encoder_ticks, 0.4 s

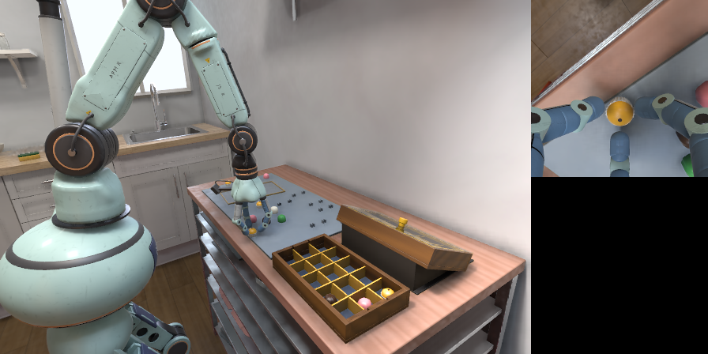R joints 19 24 131 8 18 -49, 321 -119 34, -1 0 -100, 92 38 -1, 31, tips 0 -23 146, 20 12 146, -20 12 147. Torso joints 279. Base. Camera 28 -789 425, 44 84 -32, 87 -48 -8
2265,2324,3539,2142,2253,1489,31,0,-23,146,20,12,146,-20,12,147,279,0,0,2048

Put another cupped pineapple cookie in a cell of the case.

2265,2333,3539,2145,2245,1485,31,0,-23,146,21,11,146,-21,13,146,279,0,0,2048
